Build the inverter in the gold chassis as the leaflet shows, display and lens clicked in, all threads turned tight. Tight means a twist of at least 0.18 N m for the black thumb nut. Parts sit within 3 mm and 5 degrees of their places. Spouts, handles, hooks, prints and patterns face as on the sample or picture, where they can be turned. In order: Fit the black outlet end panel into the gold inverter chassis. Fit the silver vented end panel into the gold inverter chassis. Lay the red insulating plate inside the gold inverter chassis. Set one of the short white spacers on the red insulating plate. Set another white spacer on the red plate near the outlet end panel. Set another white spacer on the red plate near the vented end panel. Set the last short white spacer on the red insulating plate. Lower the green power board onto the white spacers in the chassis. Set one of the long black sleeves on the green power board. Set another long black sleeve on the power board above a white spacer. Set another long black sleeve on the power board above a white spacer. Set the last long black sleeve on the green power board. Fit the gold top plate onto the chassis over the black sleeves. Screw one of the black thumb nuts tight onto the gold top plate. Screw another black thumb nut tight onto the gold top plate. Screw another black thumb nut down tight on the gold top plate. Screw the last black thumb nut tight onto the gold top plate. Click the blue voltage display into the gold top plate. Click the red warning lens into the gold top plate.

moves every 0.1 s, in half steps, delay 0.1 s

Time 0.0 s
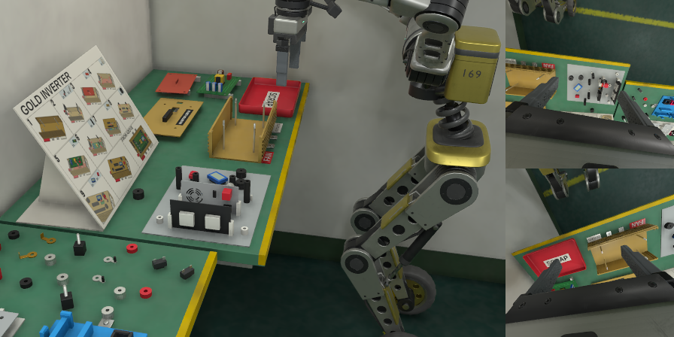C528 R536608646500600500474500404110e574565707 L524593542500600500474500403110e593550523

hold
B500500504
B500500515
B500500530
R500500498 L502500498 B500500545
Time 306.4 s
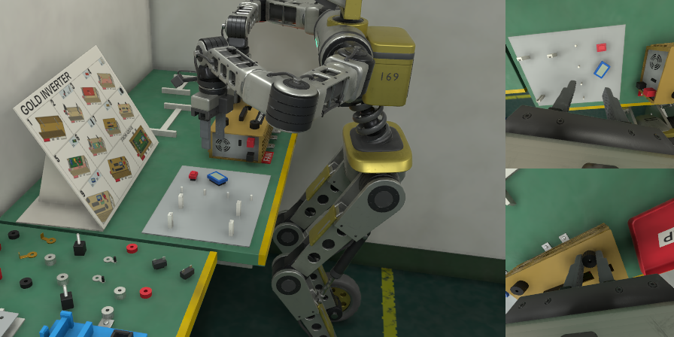C528 R493650648500600500556500583023e508597718 L484639552500600500546500589050e523590492

R500500500500610500500
R500500500500612498500
R500500500500612498500
R500498500500612500500e500494502
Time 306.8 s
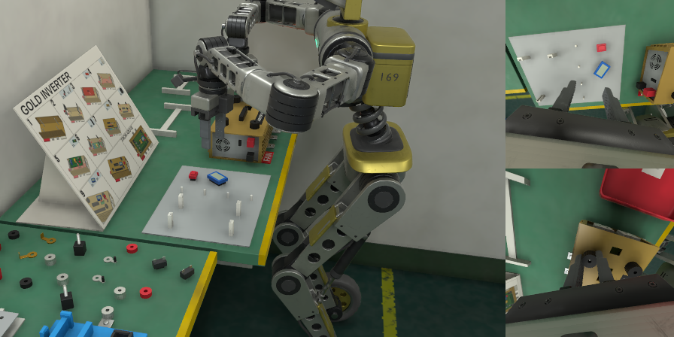C528 R493650648500600500600500504023e508598718 L483639552500600500546500589050e523590492

R500498500500612500500
R500498500500612500500
R500498500498612500500
R500498500498612500500
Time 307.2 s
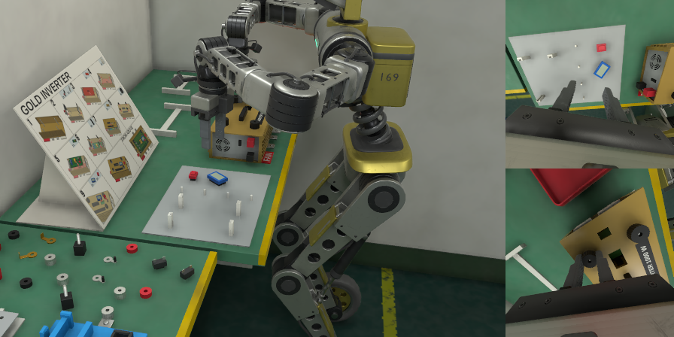C528 R493650648500600500570500428023e508598718 L483639552500600500546500589050e523590492

R500498500498612500500e502496502
R500498500498612500500
R500498500498612500500
R500498500498610500500
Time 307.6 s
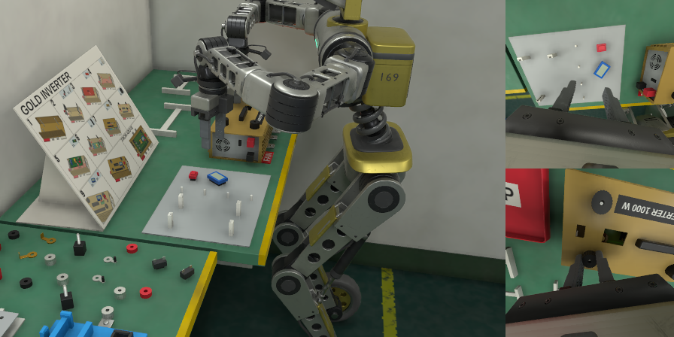C528 R494650648500600500504500400023e508598718 L483639552500600500546500589050e523590492

R500498500500610500500
R500498500500612500500
R500498500500612500500e500496500
R500498500500612500500
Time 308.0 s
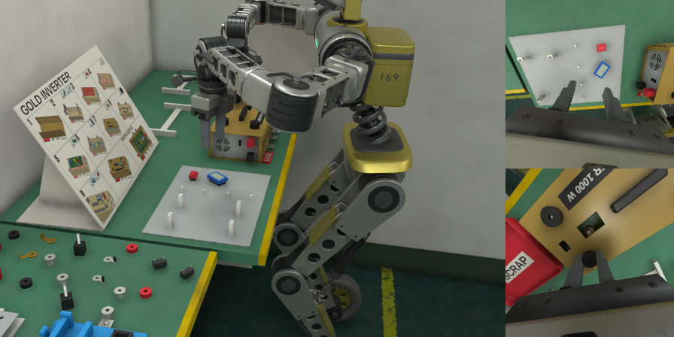C528 R494650648500600500429500430023e508599718 L483639552500600500546500589050e523590492

R500498500500612500500
R500498500500604500515
R500498500500566500500
hold
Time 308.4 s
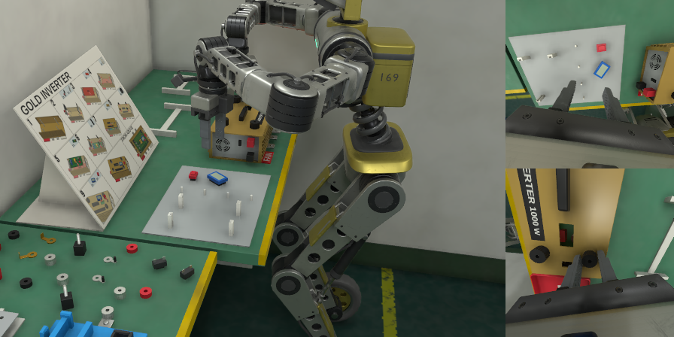C528 R493650647500600500400500494038e508599718 L483639552500600500546500589050e523590492

hold
R500500500500492500500
R500500500500454500500
R500500500500412500500e500494500
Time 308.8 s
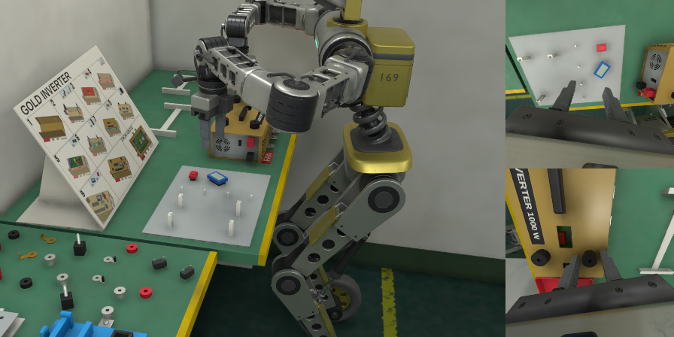C528 R493650648500600500404500471038e508599718 L483639552500600500546500589050e523590492

R500502500500392500500
R500500500500388500500
R500500500500388500500
R500500500500388500500e500492502
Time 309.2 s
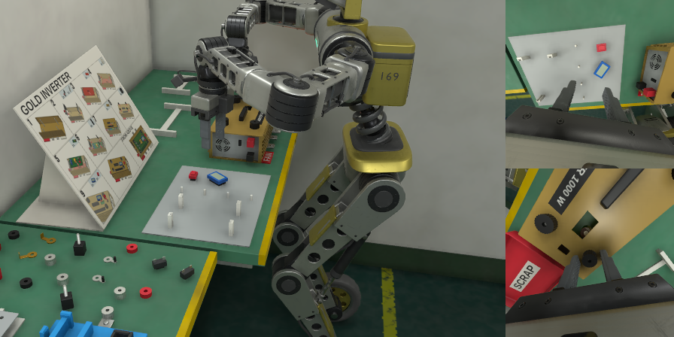C528 R493650648500600500448500414038e508599718 L483639552500600500546500589050e523589492

R500500500500388500500
R500500500500390500500
R500500500500390500500
R500500500500388500500
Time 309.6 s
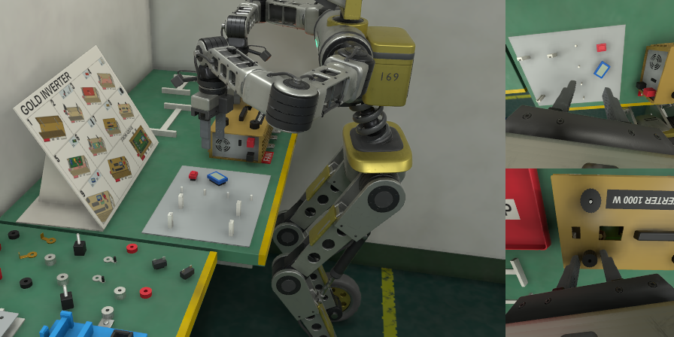C528 R493650648500600500538500408038e508598718 L483639552500600500546500589050e523589492

R500500500500388500500
R500500500500388500500e500496500
R500500500500388500500
R500500500500388500500
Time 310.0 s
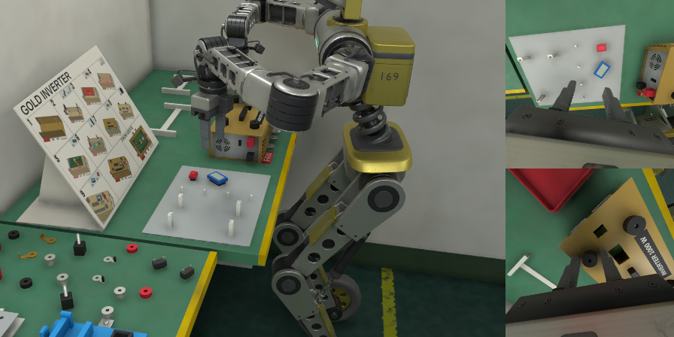C528 R493650648500600500591500458038e508598718 L483639552500600500546500589050e523589492

R500500500500388500500
R500500500500390500500
R500500500500390500500e500492502
R500500500500388500500
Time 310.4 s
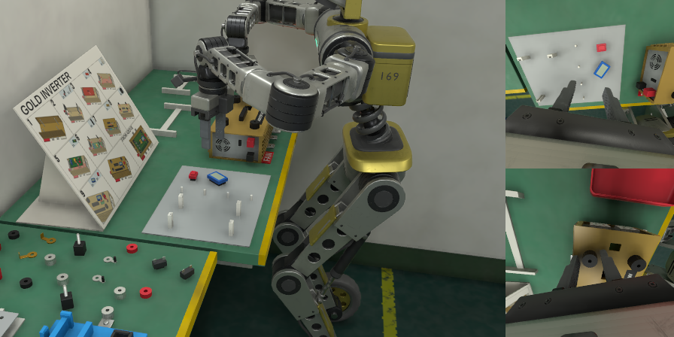C528 R493650648500600500592500538038e508598718 L483639552500600500546500589050e523589492

R500500500500388500500
R500500500500388500500
R500500500500388500500
R500500500500388500500e500496500
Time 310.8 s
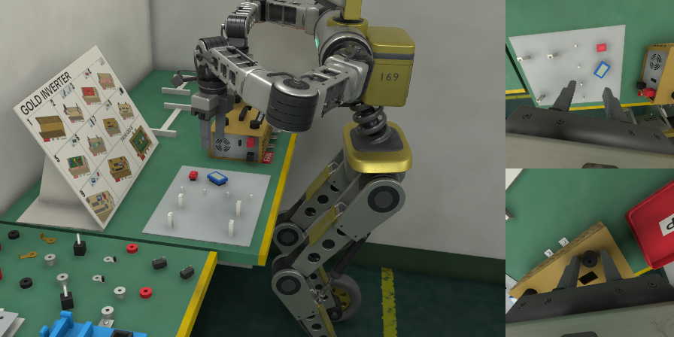C528 R493650648500600500533500594038e508598718 L483639552500600500546500589050e523590492

R500500500498390500500
R500500500498390500500
R500500500500388500500
R500500500500388500500
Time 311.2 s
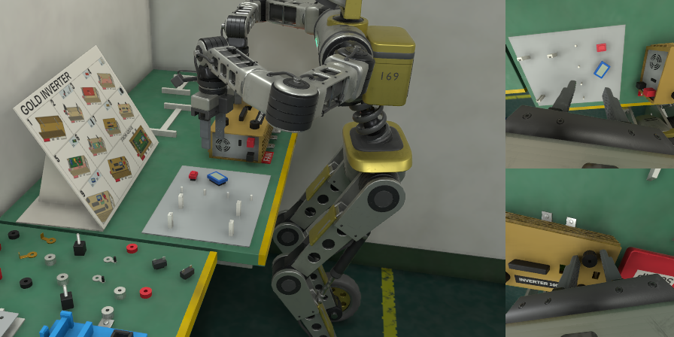C528 R493650648500600500443500582038e508598718 L483639552500600500546500589050e523589492

R500500500500388500500e500492502
R500500500500396500500
R500500500500436500500
R500500500500476500500
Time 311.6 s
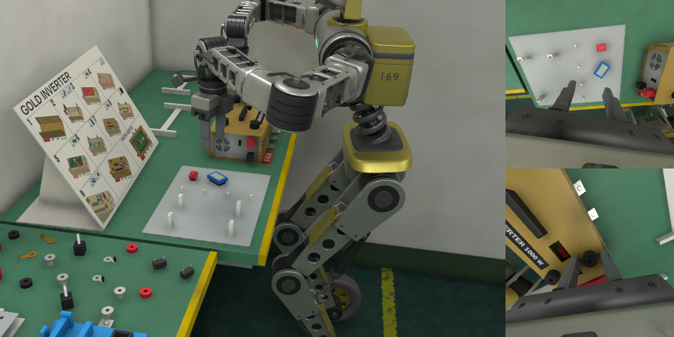C528 R494650647501600500407500537038e508597718 L483639552500600500546500589050e523589492

hold
R500500500500500500462
hold
hold
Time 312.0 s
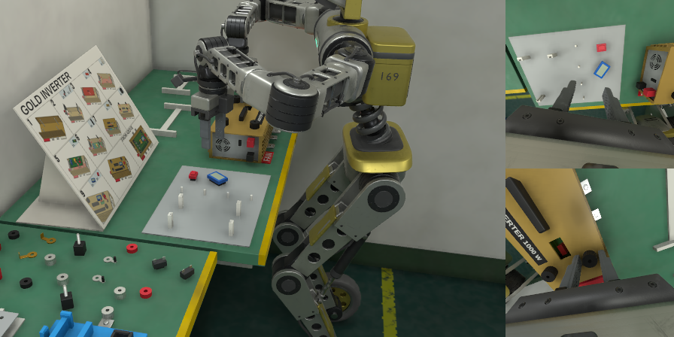C528 R493650647500600500406500535025e508597718 L483639552500600500546500589050e523589492

hold
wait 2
R500500500500548500500
R500500500500594500500
R500500500500610500500
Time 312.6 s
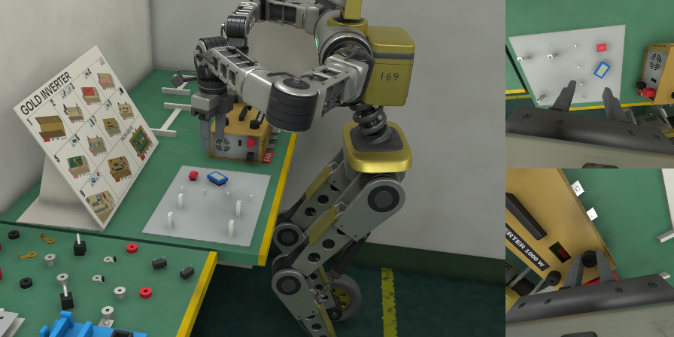C528 R493650647500600500424500565024e508597718 L483639552500600500546500589050e523589492

R500500500500610500500e500494500
R500498500500612500500
R500498500500612500500
R500498500500612500500
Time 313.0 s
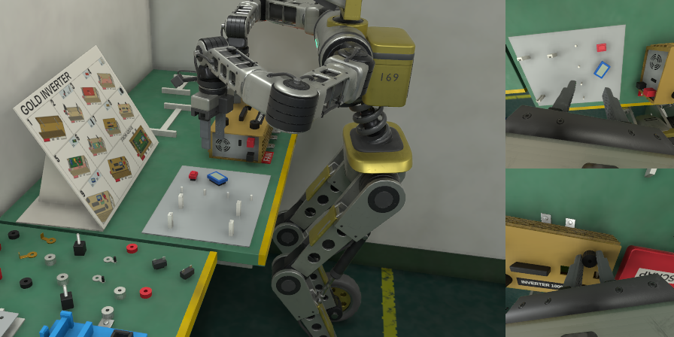C528 R493650648500600500496500600024e508597718 L483639552500600500546500589050e523590492

R500498500500612500500
R500498500500612500500
R500498500500612500500
R500498500500612500500e500496500
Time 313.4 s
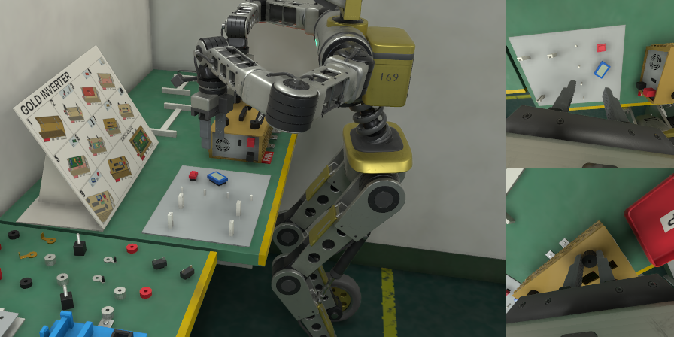C528 R493650648500600500579500561024e508598718 L483639552500600500546500589050e523590492

R500498500500610500500
R500498500500610500500
R500498500500612498500
R500498500500612498500e500496502
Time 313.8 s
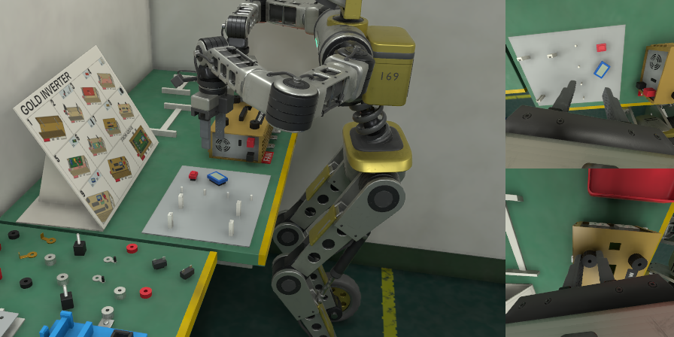C528 R493650648500600500600500493024e508598718 L483639552500600500546500589050e523589492

R500498500500612498500
R500498500500612498500
R500498500500612498500
R500498500500612498500
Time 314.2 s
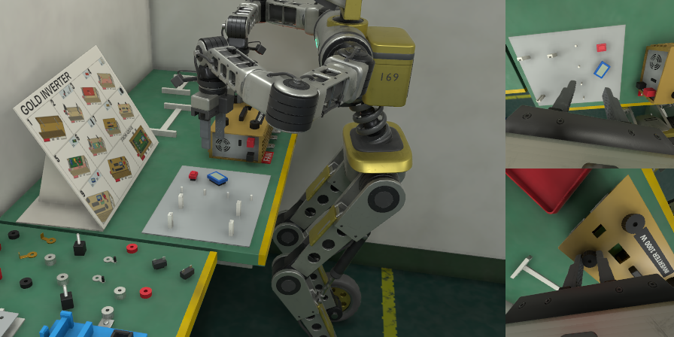C528 R494650648500600500562500421024e508598718 L483639552500600500546500589050e523590492

R500498500500612498500
R500498500500612500500e500494502
R500498500498612500500
R500498500498612500500
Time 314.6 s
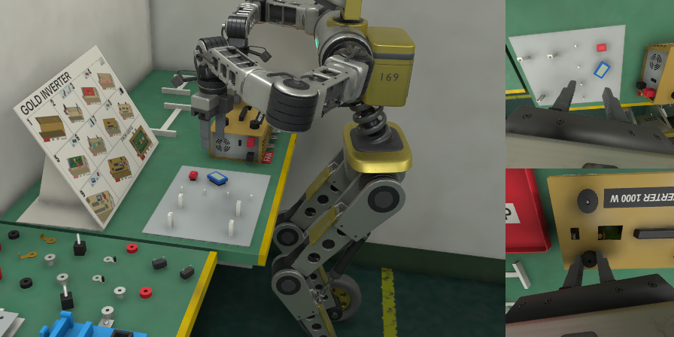C528 R494651648500600500483500401024e508598718 L483639552500600500546500589050e523590492

R500498500498612500500
R500498500498610500500
R500498500498610500500e502500500
R500498500498612500500
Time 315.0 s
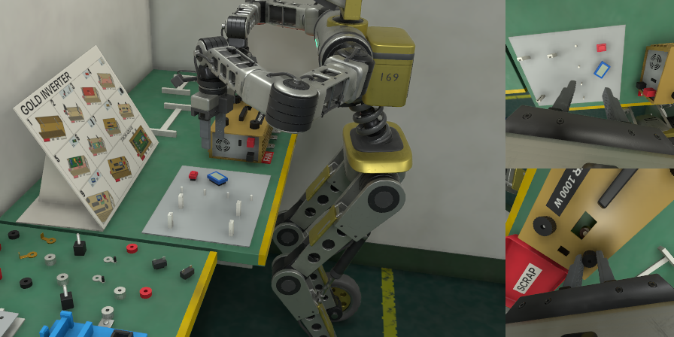C528 R494651647500600500416500446024e508599718 L483639552500600500546500589050e523589492

R500498500498604500514
R500498500500566500500
hold
R500500500498504500500
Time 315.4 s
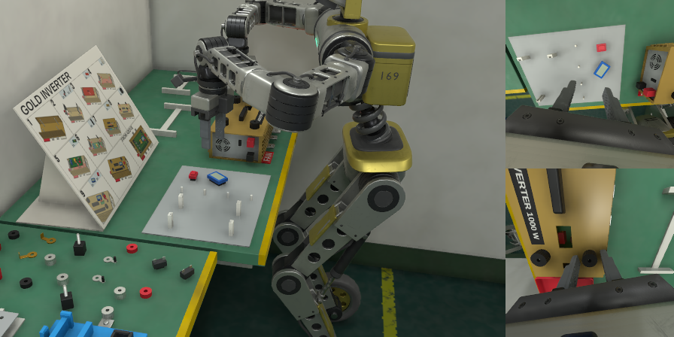C528 R493650648500600501400500494038e508599718 L483639552500600500546500589050e523589492

R500500500498494500500
R500500500500464500500e500494502
R500500500500434500500
R500500500500420500500
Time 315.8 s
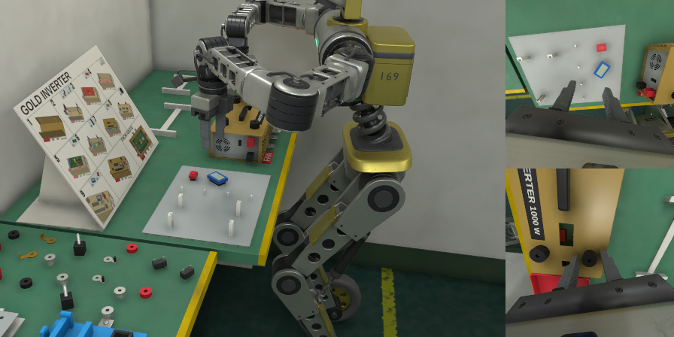C528 R493650648500600500405500469038e508599718 L483639552500600500546500589050e523589492

R500500500500418500500
R500500500500418500500
R500500500500424500500
R500500500500452500500
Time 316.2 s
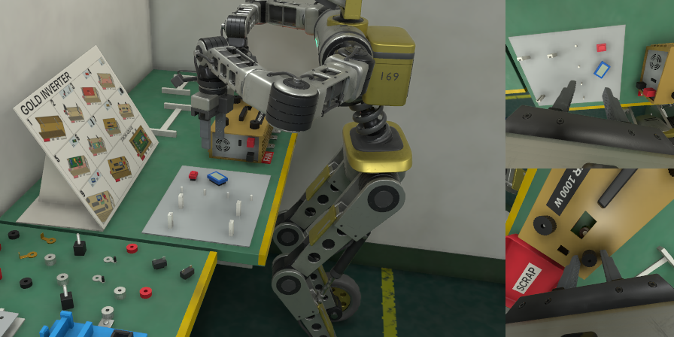C528 R493650648500600500443500418038e508599718 L483639552500600500546500589050e523589492

R500500500500482500500
hold
R500500500500500500461
hold
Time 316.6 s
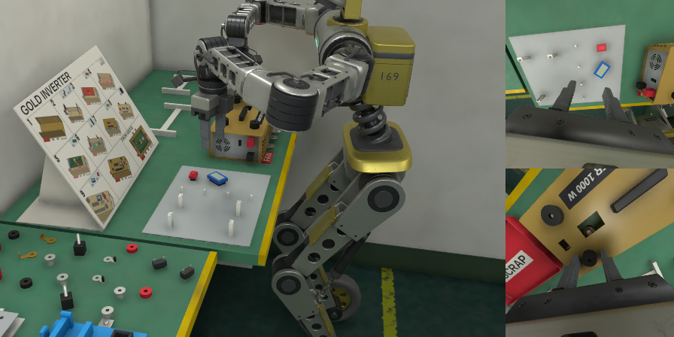C528 R493650648500600500446500416036e508599718 L483639552500600500546500589050e523589492

hold
hold
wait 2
R500500500500530500500e500494500
R500500500500560500500
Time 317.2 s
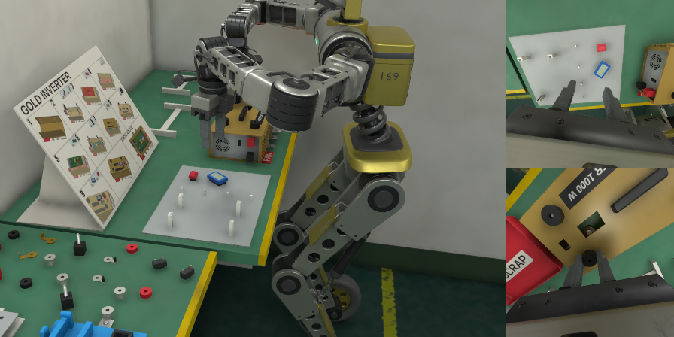C528 R493650648500600500439500421025e508599718 L483639552500600500546500589050e523589492

R500500500500570500500
R500500500500566500500
R500500500500542500500
R500500498500518500500
